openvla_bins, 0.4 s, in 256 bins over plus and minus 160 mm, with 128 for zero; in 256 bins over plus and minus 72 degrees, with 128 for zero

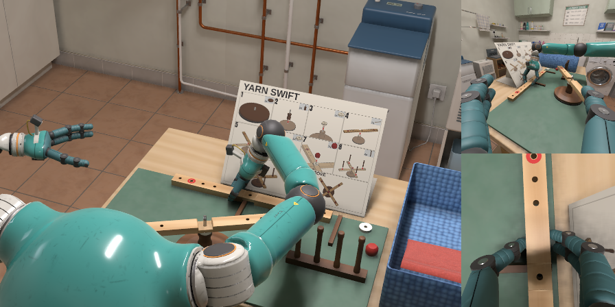R 12 107 1950, -39 68 62, 34 -52 78, 35, tips 0 -25 146, 12 24 147, -12 30 147. L -366 -18 1761, 99 2 13, 9 57 -82, 126, tips 0 75 145, 12 -74 147, -12 -74 147. Base. Camera 1225, 2 -82 -57

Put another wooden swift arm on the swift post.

128 128 128 128 128 128 26 128 155 114 128 106 119 128 106 120 128 128 128 128 128 128 255 128 128 128 128 128 128 128 128 128 128 128 128
